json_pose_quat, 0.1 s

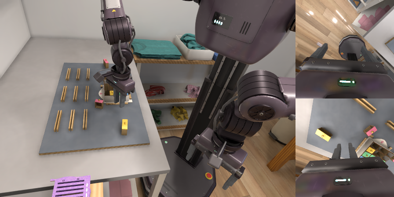R 397 -221 93, 0 0 -100, -2 -100 0, 24. L 407 177 110, 0 0 -100, 0 -100 0, 110. Base. Camera 771 192 564, -63 -47 -62, -67 73 14
{"right": {"position": [0.397, -0.221, 0.093], "rotation": [0.001, -1.000, 0.011, 0.001], "gripper": 0.024}, "left": {"position": [0.407, 0.177, 0.110], "rotation": [0.000, 1.000, 0.000, -0.001], "gripper": 0.110}, "base": [0.000, 0.000, 0.000]}

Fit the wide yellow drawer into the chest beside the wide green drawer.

{"right": {"position": [0.415, -0.180, 0.091], "rotation": [0.001, -0.976, 0.216, 0.001]}, "left": {"position": [0.407, 0.177, 0.111]}}
